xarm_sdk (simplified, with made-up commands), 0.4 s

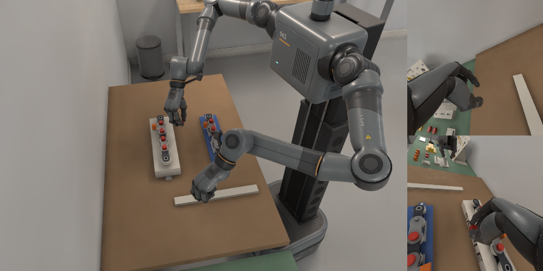R 478 -194 128, -14 20 -97, 82 57 -1, 10, tips 16 33 123, 25 59 125, 6 60 124, -14 42 56. L 560 200 155, 0 0 -100, -99 -17 0, 13, tips 16 -26 123, 25 -67 125, 6 -44 75, -13 -40 66. Base. Camera 821 764 1012, -30 -66 -69, -90 43 -2
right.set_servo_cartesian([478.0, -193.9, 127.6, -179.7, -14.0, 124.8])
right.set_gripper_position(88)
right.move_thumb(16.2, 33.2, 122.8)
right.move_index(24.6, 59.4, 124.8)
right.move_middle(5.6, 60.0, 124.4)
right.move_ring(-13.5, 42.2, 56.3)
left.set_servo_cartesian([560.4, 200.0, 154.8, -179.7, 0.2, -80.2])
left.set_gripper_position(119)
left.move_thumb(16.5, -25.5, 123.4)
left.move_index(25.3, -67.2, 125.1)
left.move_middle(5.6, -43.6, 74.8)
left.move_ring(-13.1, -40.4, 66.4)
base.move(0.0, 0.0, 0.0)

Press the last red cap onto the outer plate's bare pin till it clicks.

right.set_servo_cartesian([425.0, -130.0, 104.3, -179.5, -14.2, 151.7])
right.set_gripper_position(0)
right.move_thumb(19.6, 58.5, 113.1)
right.move_index(23.7, 44.9, 119.5)
right.move_middle(5.6, 47.2, 118.7)
right.move_ring(-13.4, 42.2, 56.2)
left.set_servo_cartesian([560.7, 200.1, 154.6, -179.8, 0.2, -80.2])
left.move_thumb(16.4, -26.2, 123.7)
left.move_index(25.2, -66.5, 125.3)
left.move_middle(5.6, -43.5, 74.8)
left.move_ring(-13.3, -40.4, 66.5)
base.move(0.1, 0.0, 0.0)
